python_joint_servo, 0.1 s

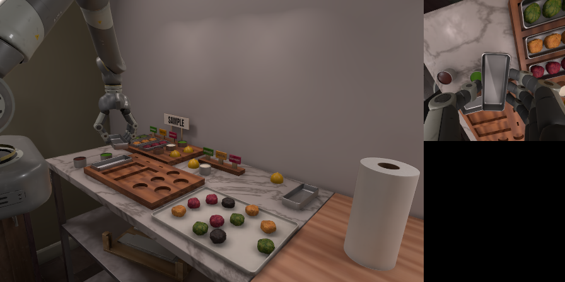R joints -24 38 26 97 -36 57 54, 475 399 94, 1 1 -100, 99 -16 1, 49, tips 0 -37 175, 30 36 178, 0 36 178, -30 36 178. Torso joints 692. Base. Camera 85 -621 392, 63 73 -28, 76 -65 3
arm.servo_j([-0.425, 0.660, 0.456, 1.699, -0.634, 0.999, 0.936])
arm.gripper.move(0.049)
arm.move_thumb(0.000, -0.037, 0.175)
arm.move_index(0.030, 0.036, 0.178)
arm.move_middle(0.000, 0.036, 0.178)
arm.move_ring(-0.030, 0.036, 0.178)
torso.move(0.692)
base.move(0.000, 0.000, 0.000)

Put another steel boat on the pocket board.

arm.servo_j([-0.407, 0.611, 0.424, 1.775, -0.591, 0.961, 1.059])
arm.gripper.move(0.034)
arm.move_thumb(0.000, -0.010, 0.167)
arm.move_index(0.030, 0.020, 0.175)
arm.move_middle(0.000, 0.020, 0.175)
arm.move_ring(-0.030, 0.020, 0.175)
